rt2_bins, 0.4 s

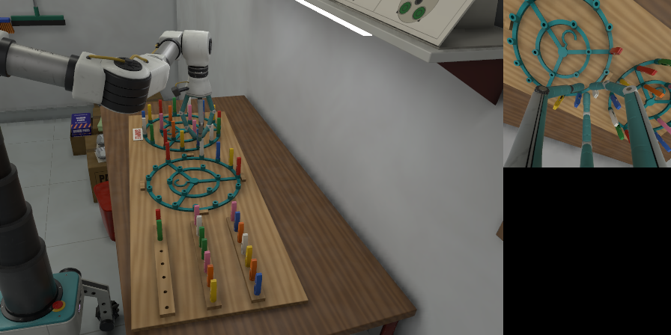R 594 57 122, 1 -2 -100, 0 100 -2, 12, tips 0 -13 199, 11 5 197, -10 5 198. Base. Camera 436 -1111 769, 24 81 -54, 97 -24 7

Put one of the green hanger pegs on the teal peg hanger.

0 101 60 128 128 128 128 214 128 126 129 129 129 129 126 130 129 128 128 128
